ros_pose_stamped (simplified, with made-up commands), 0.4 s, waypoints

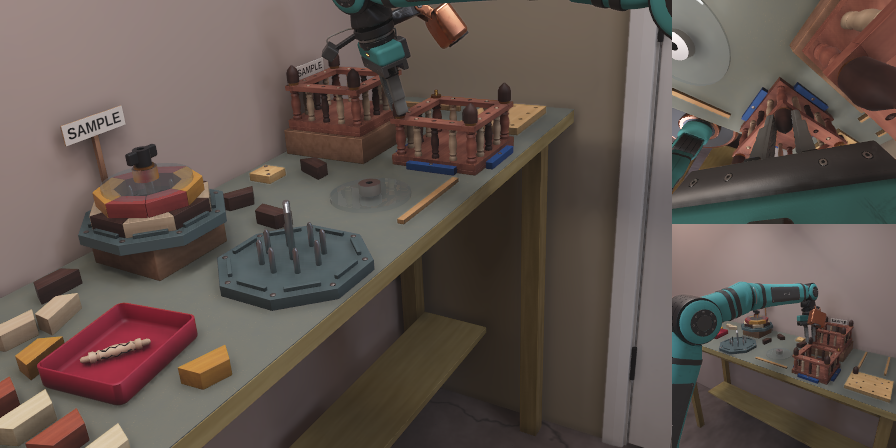R 827 76 971, -9 -23 -97, 92 -39 1, 22. Camera -127 950 1324, 73 -54 -41, -63 -77 -9
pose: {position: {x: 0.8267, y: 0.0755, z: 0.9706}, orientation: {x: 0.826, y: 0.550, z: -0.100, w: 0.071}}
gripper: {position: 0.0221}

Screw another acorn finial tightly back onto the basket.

pose: {position: {x: 0.8279, y: 0.0750, z: 0.9704}, orientation: {x: 0.918, y: 0.378, z: -0.113, w: 0.050}}
gripper: {position: 0.0000}
